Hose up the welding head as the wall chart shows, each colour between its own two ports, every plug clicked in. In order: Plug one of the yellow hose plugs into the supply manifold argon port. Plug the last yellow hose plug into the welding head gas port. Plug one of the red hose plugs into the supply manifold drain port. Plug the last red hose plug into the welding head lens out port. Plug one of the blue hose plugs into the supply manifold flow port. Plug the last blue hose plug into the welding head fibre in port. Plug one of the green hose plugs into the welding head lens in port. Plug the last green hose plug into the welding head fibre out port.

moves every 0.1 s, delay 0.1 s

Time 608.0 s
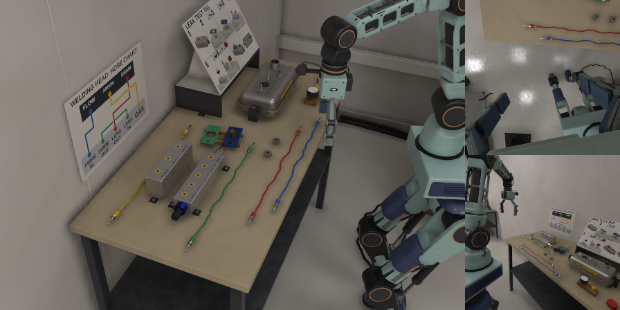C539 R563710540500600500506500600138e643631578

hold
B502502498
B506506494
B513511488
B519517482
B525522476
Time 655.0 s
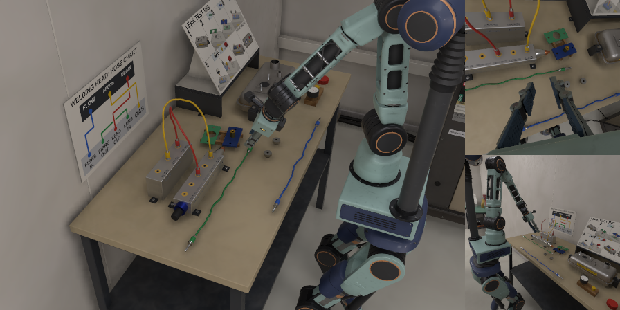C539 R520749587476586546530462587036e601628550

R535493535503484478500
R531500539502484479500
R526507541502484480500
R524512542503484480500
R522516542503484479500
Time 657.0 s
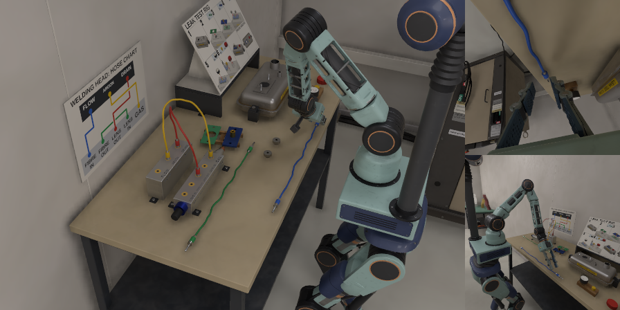C539 R580785657533571563411501546036e548656577

R500500499
hold
hold
hold
R501504511500499500500
R502509521
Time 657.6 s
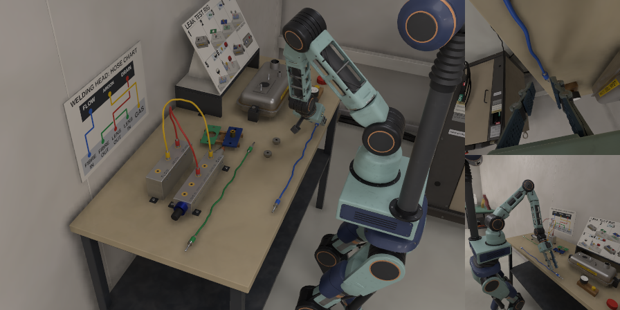C539 R580785657532571563411500546036e548656578

R504514521
R504515514
R503512507
R502509503
R500505501
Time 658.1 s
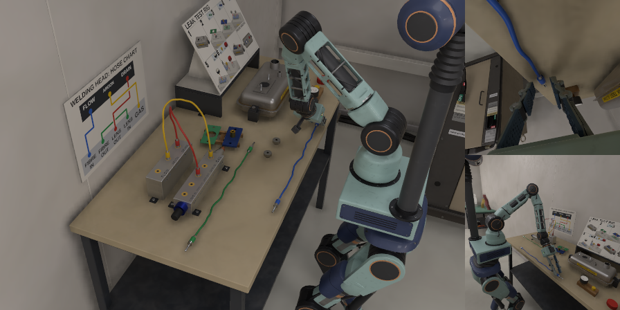C539 R582792665532571563411501545036e547663587

hold
hold
R500499500500500500464
R500500500
hold
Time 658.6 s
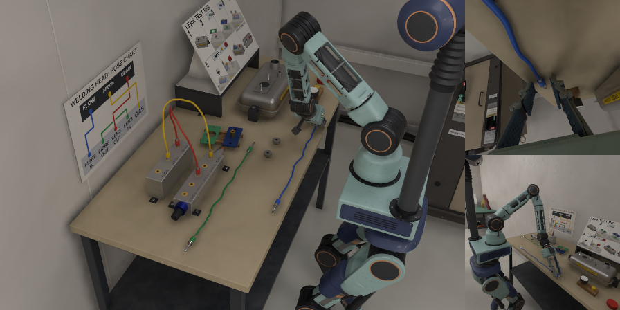C539 R582793665532571563411500545030e547663587

hold
hold
hold
hold
hold
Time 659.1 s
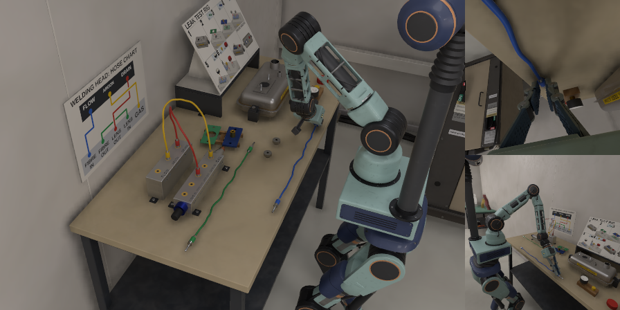C539 R582793665532571563411500545014e547663588

R493484495
R483469490500500501500
R469468483500501502500
R460478480499503504500
R453483478498507509500
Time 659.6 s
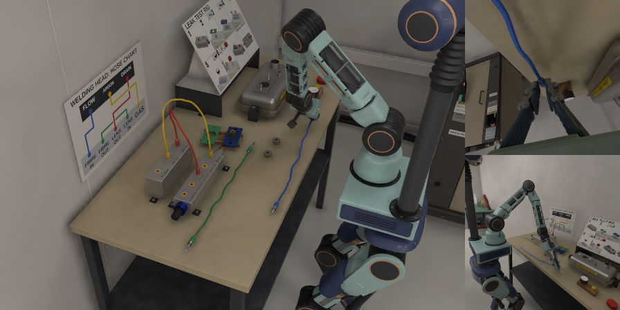C539 R572782660530572563411498546014e549654572

R453485477497510513500
R453485477496512517500
R452485476496514520500
R452484475496516521500
R454483475496516520500
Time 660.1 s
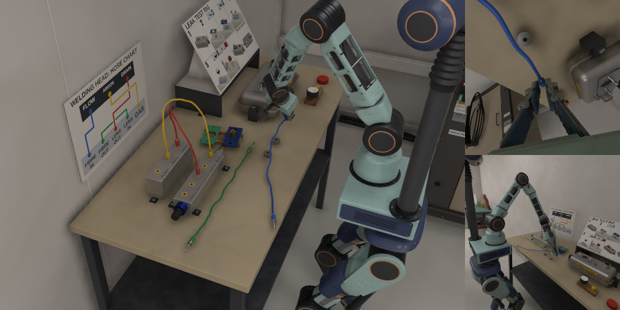C539 R546773647520582553427477564014e562643568

R454482474496516520500
R455482472496517520500
R456481471495517520500
R457480470495516520500
R459479469496517520500
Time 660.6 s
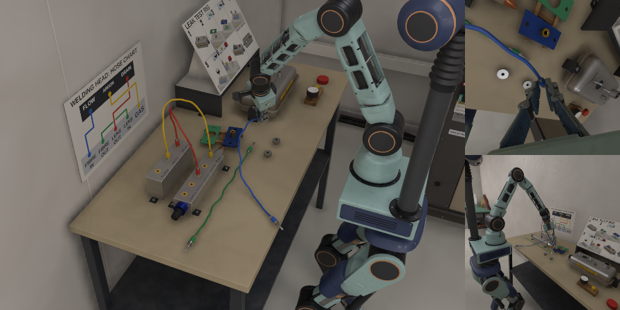C539 R521763632503590543462461584014e570637563

R460478468496517520500
R460479467495517520500
R460480466495516520500
R460482466495516520500
R459484465495516520500
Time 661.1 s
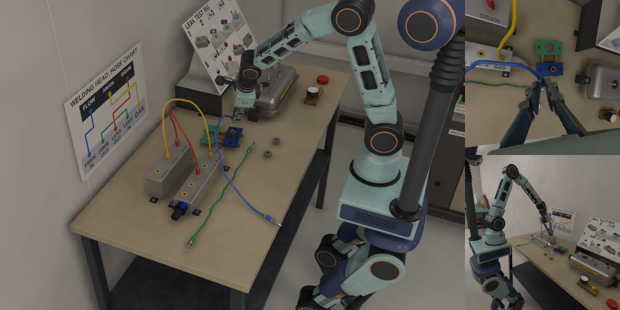C539 R500751614481591538505463593014e576634556

R459487465494516520500
R458491465494516520500
R458495466495515520500
R457499466495514521500
R456503466494514521500
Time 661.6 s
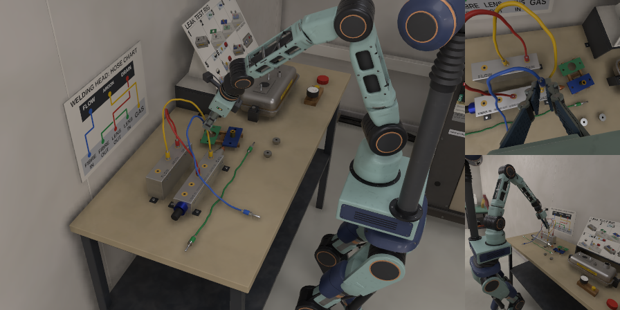C539 R477746595460583538544481588014e572636546

R456507467494513520500
R456509467495511517500
R457511469497508513500
R458514472498505509500
R462517476499502505500
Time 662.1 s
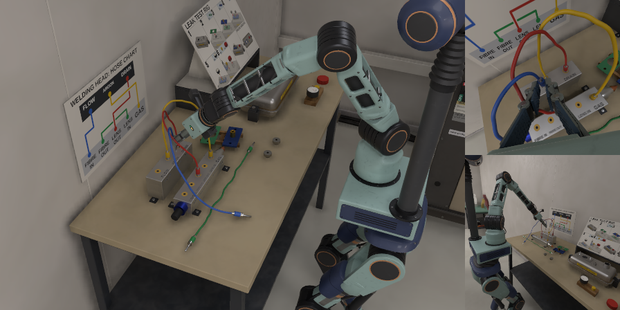C539 R453751577444573540562505578014e557648524

R474519485
R487519495
R495511500
hold
R501500500
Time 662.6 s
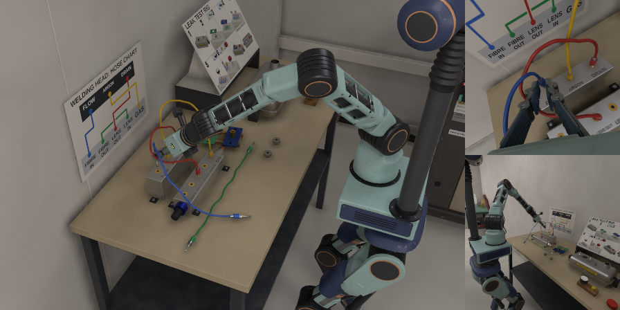C539 R443759571442571540563507577014e549656520

hold
hold
hold
R500506500500501501500
R501511499
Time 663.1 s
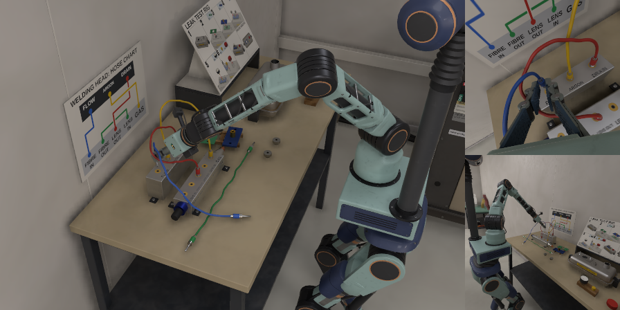C539 R443760571442571540563508577014e549656519

R501511499501500501500
R500508499
R500508500
R500508500
R500505500
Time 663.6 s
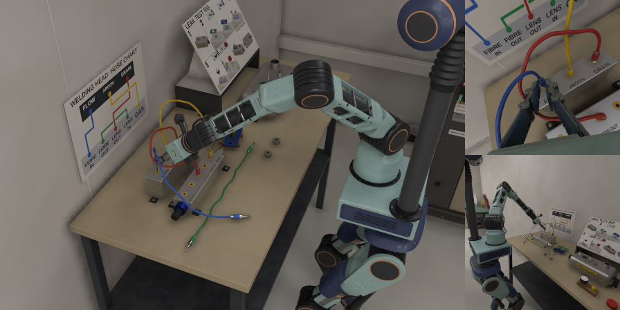C539 R444765571442570541563508577014e547660515

hold
hold
R500508500
R500516500
R500521499
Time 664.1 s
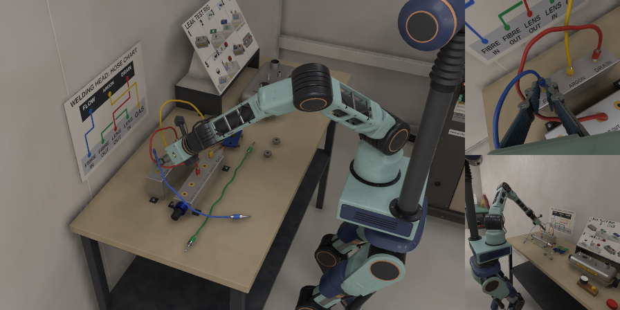C539 R444768571441570541563508577014e546663513

R499523500
R500521500
hold
hold
hold
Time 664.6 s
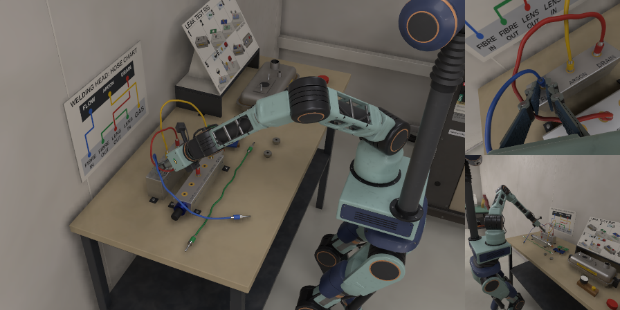C539 R444771571441569542563508577014e544667509

hold
R500504500
R500500500
R500499500
hold
hold
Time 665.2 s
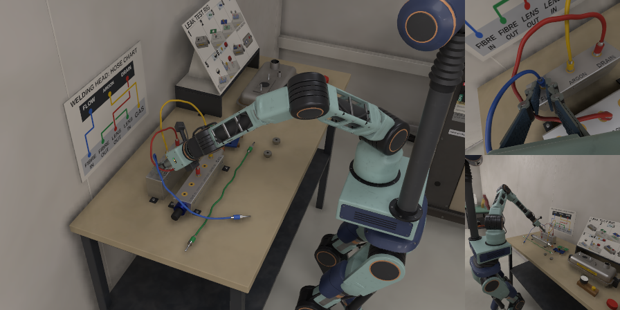C539 R444771571442570541563507577014e545665512

R500499500500500500518
hold
hold
hold
R499500500
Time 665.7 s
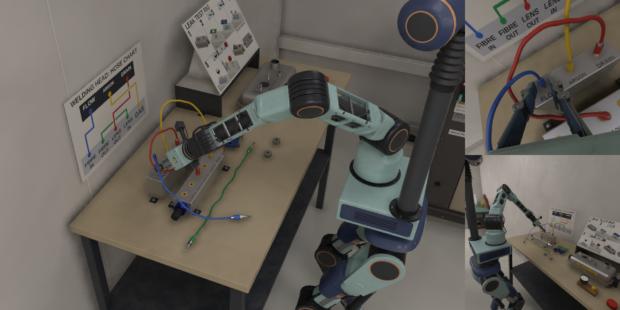C539 R444771571442570541563507577032e545665512

hold
R506495495
R519485487
R530482481499498495500
R535489478498495487500
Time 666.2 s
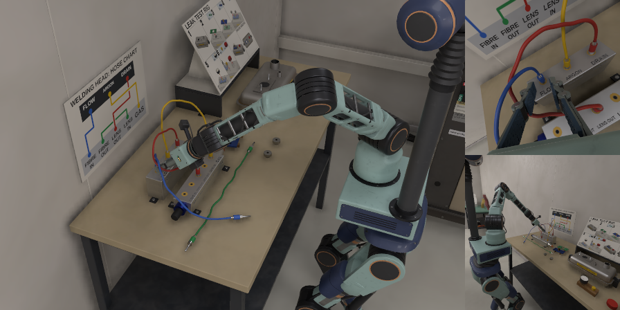C539 R451766566443572540562506578032e552658511

R533497481498493480505
R529499483498490476500
R525499484497489474500
R524500484495488474500
R524502482495487475500
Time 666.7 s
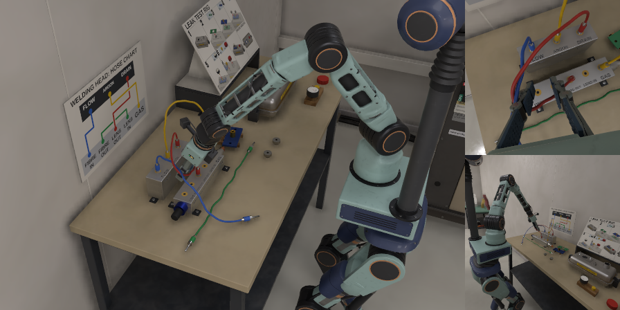C539 R466766559471591529546487588036e555646538

R524503480495487476500
R525503478494487476500
R527502474494487475500
R529501470494487475500
R532502464493486474500
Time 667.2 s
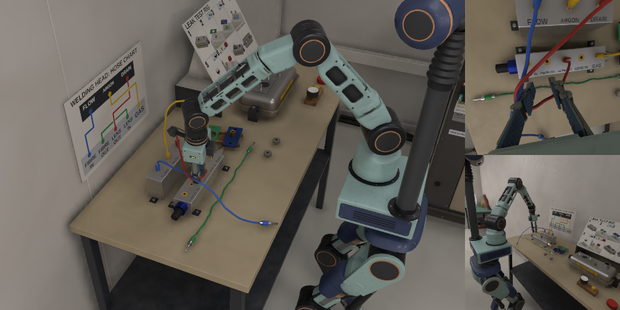C539 R477769556507598519516480597034e547651547

R533503459493486474500
R535506453493487474500
R501495497502503505500 B500500500
hold
hold
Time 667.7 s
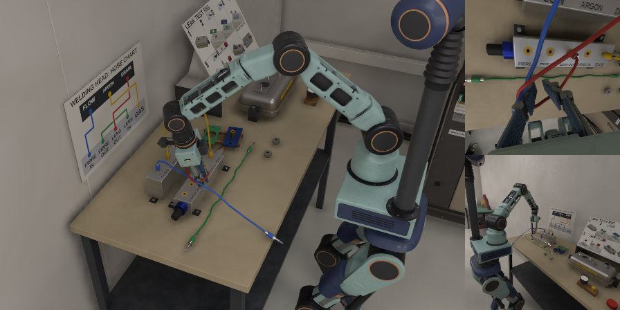C539 R478769557517597516508482598031e542656550

hold
hold
R507497490
R506499491500499499500
R505499491
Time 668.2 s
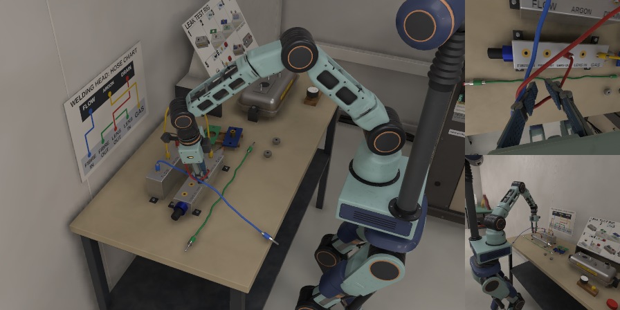C539 R478770557517597517507482598032e542656549

R505499492
R505500493
R504499493
R504499493
R503500494
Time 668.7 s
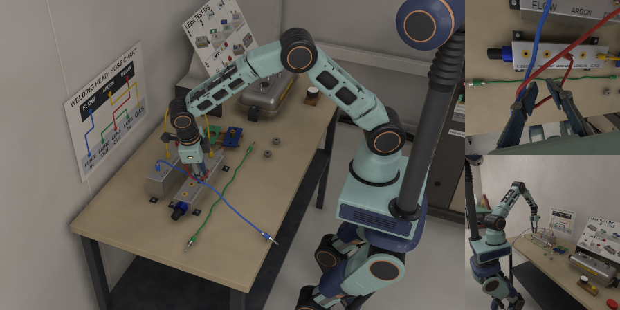C539 R477770557517597517507482598033e542656550

R503500495
hold
hold
R500496505501499500481
R496491516502499501500
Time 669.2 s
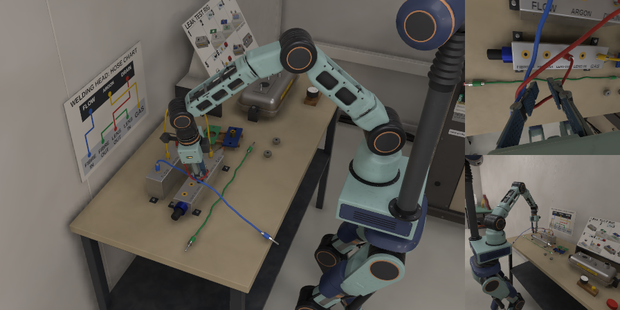C539 R477769559516597518507481598031e541656550

R491485526504499504500
R487479534505498506500
R485473536506498506500
R485468533507498506500
R488467523507498506500
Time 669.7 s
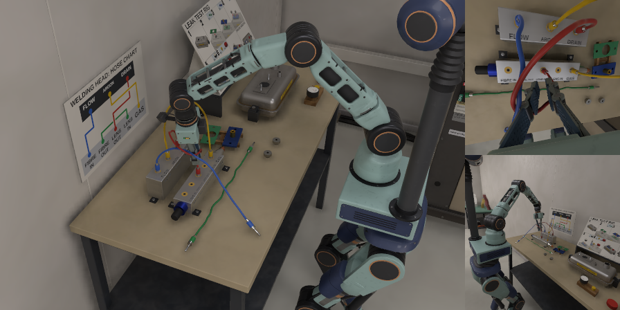C539 R470757575507596527506473596016e545653553

R493467513506498506500
R497474504
R499483500
R500492499
hold
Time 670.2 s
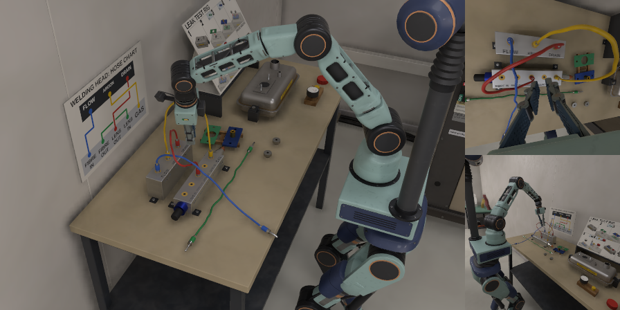C539 R468745578501595532506468595017e550648552

hold
hold
hold
hold
R499501500
